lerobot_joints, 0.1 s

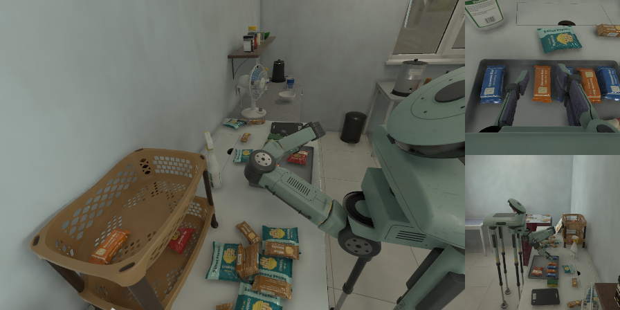R joints 12 110 84 116 113 109 -117, 532 -436 993, 74 -12 -67, -11 -99 6, 49. Torso joints 619. Base. Camera 456 484 1627, 25 -79 -56, -96 -25 -7
{"j1.pos": 12.0, "j2.pos": 110.1, "j3.pos": 83.7, "j4.pos": 115.8, "j5.pos": 112.8, "j6.pos": 109.1, "j7.pos": -117.2, "grip.pos": 41, "t1.pos": 618.9, "forward.pos": 0.0, "left.pos": 0.0, "turn_left.pos": 0.0}

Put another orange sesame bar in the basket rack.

{"j1.pos": 11.9, "j2.pos": 110.3, "j3.pos": 83.7, "j4.pos": 115.9, "j5.pos": 112.4, "j6.pos": 108.7, "j7.pos": -117.1, "grip.pos": 41, "t1.pos": 619.0, "forward.pos": 0.0, "left.pos": 0.0, "turn_left.pos": 0.0}
